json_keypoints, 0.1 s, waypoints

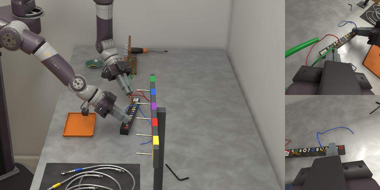R 618 245 43, 59 54 -60, 68 -74 0, 0. L 490 365 68, 80 -10 -60, -12 -99 0, 6. Camera 1763 -719 952, -65 59 -47, 67 75 2
{"right": {"points": [547.3, 180.0, 115.4, 611.2, 252.2, 43.3, 624.7, 237.5, 43.3]}, "left": {"points": [394.1, 376.6, 139.7, 487.9, 351.7, 68.0, 491.1, 377.3, 68.0]}}

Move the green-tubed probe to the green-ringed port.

{"right": {"points": [544.0, 177.5, 105.8, 606.0, 249.1, 31.4, 619.5, 234.4, 31.2]}, "left": {"points": [435.1, 373.7, 137.3, 527.9, 351.2, 64.0, 530.6, 371.2, 64.0]}}
